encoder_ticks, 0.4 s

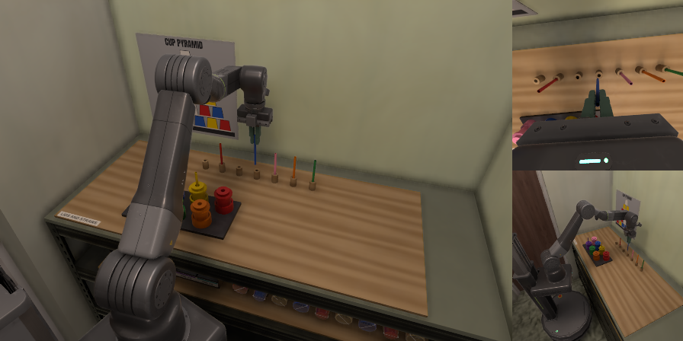R joints -20 54 48 0 77 4, 703 171 177, 0 0 -100, 29 -96 0, 7. Torso joints 475. Base. Camera -145 -439 826, 65 47 -60, 58 -82 -1
1815,2662,2599,2051,2928,2091,7,475,0,0,2048

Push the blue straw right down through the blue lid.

1749,2569,2727,2051,2895,2156,7,475,0,0,2048
